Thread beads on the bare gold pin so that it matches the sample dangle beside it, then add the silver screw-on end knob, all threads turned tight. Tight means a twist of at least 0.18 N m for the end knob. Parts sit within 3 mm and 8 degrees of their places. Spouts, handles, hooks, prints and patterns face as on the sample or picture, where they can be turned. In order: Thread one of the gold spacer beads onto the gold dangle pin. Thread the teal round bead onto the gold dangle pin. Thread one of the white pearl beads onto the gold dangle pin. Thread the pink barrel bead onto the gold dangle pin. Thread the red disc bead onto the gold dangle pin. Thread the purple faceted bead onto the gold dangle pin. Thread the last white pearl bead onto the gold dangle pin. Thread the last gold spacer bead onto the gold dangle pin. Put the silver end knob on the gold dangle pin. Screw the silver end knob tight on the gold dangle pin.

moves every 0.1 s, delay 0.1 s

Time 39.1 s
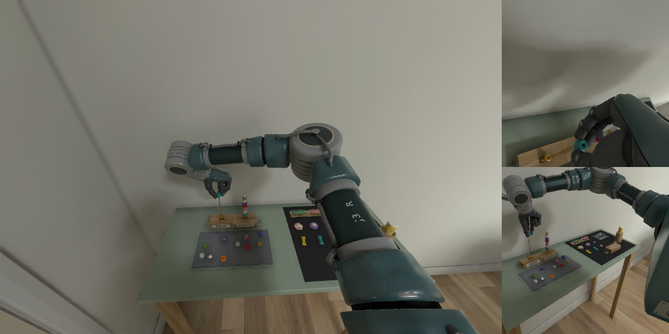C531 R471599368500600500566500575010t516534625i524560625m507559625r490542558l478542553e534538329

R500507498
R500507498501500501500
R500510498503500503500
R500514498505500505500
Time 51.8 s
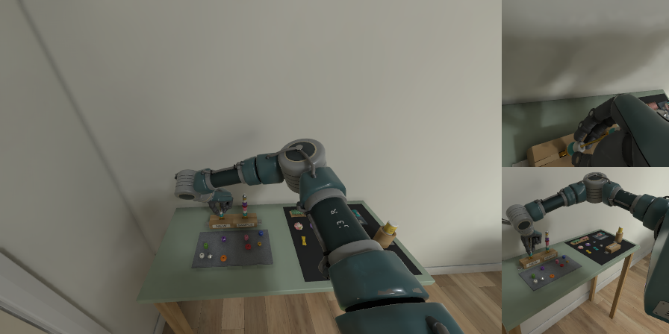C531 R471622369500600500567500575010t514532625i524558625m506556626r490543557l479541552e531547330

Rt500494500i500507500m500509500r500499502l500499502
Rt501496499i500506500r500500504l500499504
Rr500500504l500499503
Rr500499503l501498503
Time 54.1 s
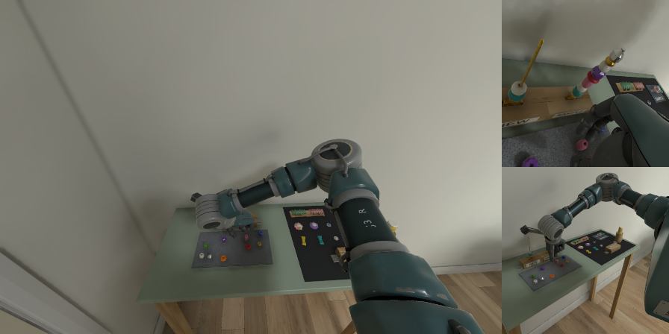C531 R489627349500600500566500575024t515527624i524566625m506567625r490540566l478539560e549547330

R508505499e505499499
R513508499
R515510500
R511513500500500499500
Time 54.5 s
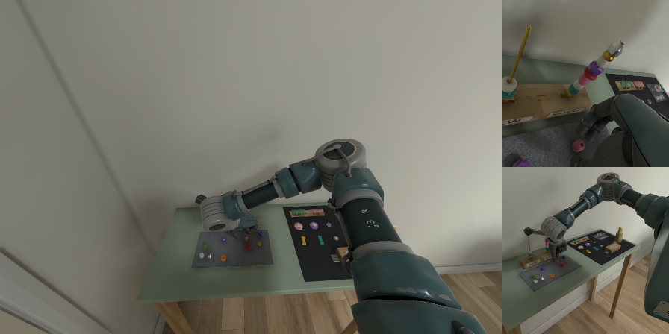C531 R493630349500600500566500575024t515527624i524566625m506567625r490540566l478539560e551547330

R506514500
R501512499
R500509499
R500505498
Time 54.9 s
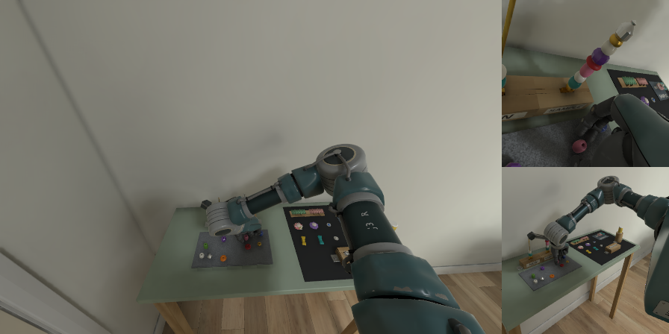C531 R496635350501600500566500575024t515527624i524566625m506567625r490540566l478539560e553550330

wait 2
Rt500502500i500498500m500498500
Rt500504500i500495500m500496500
Rt500504500
Rt500504500i500495500m500496500
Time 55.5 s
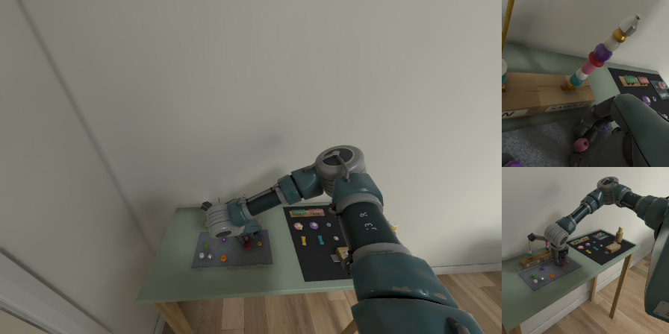C531 R496636349501600500566500575021t515529624i524565625m506565625r490540566l478539560e552551330

Rt500504500i500495500m500496500
Ri500495500m500496500
Rt500504500i500495500m500496500
Rt500504500i500495500m500496500
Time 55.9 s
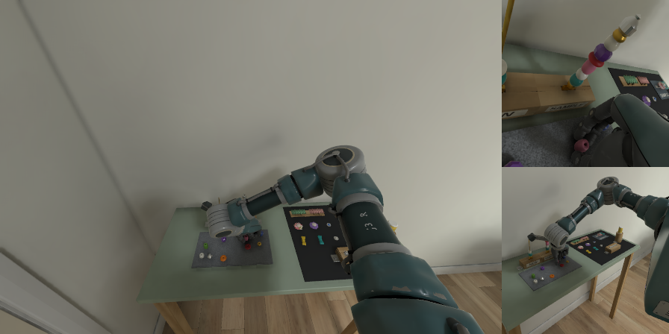C531 R496636349500600500566500575011t515533624i524558625m506560625r490540566l478539560e552551330

Rt500499500i500494500m500496500
Rt500503499i499498499m500499499
Rt501508497i499498498m500498498r500500497l501500498
Rm500499499
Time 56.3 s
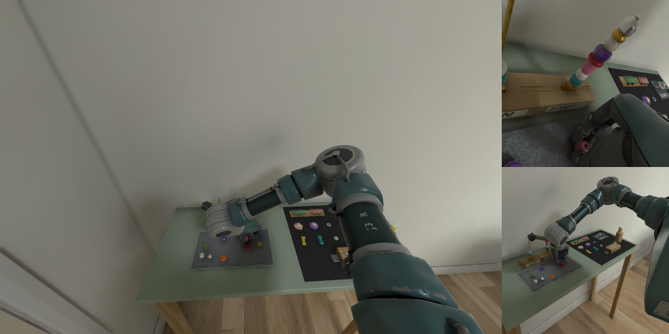C531 R496636349500600500566500575008t515532625i524554626m506557625r490540566l478539560e552551330

Rt501509498i499497499m500497499r500500497l501500497
Rr500500497l501500497
Rt500506499i499495499r500500497
Rr500500497l500500498
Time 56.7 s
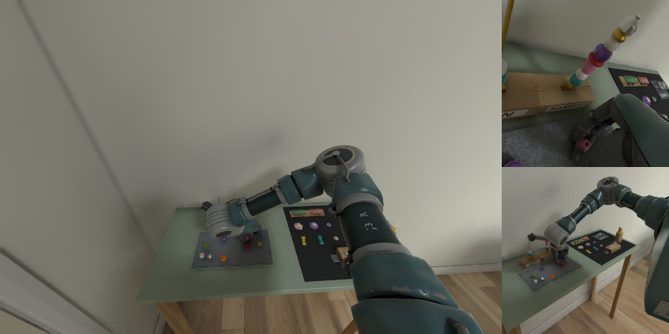C531 R496636349500600500566500575007t515535624i524556626m506558625r490540562l479539557e552551330

Rr500500497l500500498
R499498499
R499494499
R499488499t501507498r499501499l500501499
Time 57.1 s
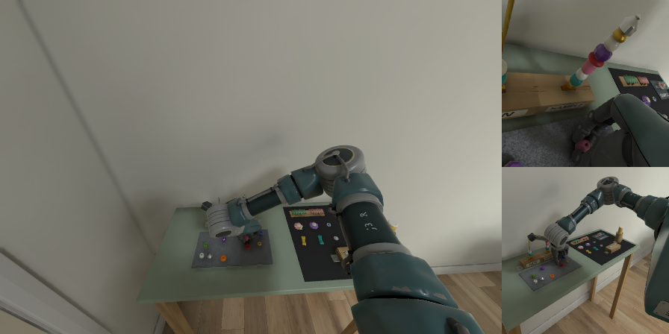C531 R496636349500600500566500575007t515535624i524555626m506558625r490540559l479539554e552551330

R499478500
R497469501e504483497
R493460504r500501499l500501499e502477496
R490455505500501500500e500477496
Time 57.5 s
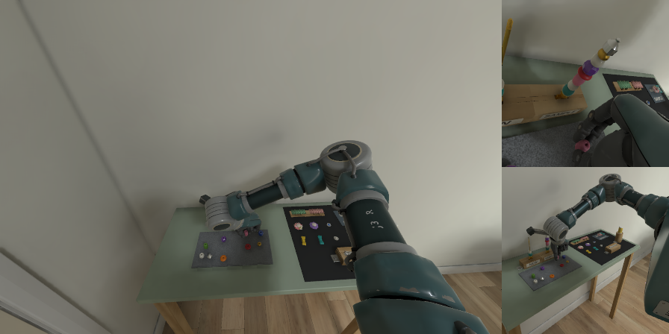C531 R495628350500600500566500575007t515535624i524555626m506558625r490541558l479540553e554546329

R489453507e499477495
R488453508
R484455511
R479459514
